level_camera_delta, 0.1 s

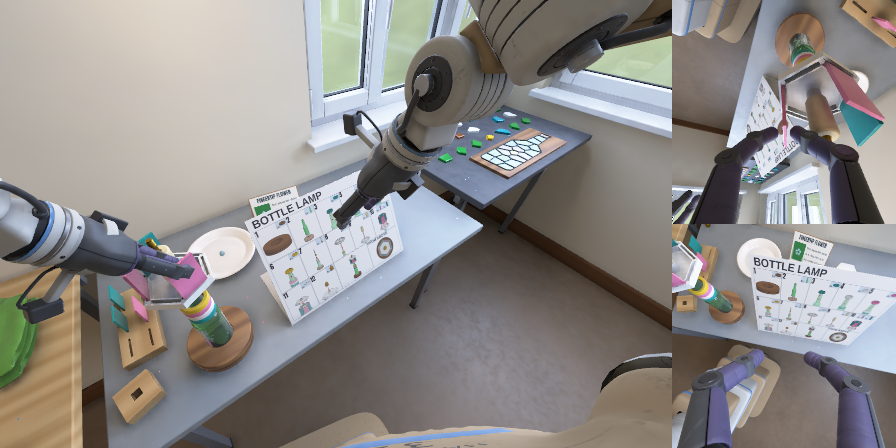R 34 287 313, -29 91 30, 71 0 70, 46, tips 0 -31 146, 0 31 147. L -242 328 238, 23 88 42, -89 2 45, 13, tips 0 15 146, 0 -14 147. Base. Head -20 45. Camera 678, 0 71 71, 100 0 0

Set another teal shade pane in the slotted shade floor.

R500500500500500500501t500500500i500501500 L500500500500500500501t500500500i500500500 B500500500 E501500
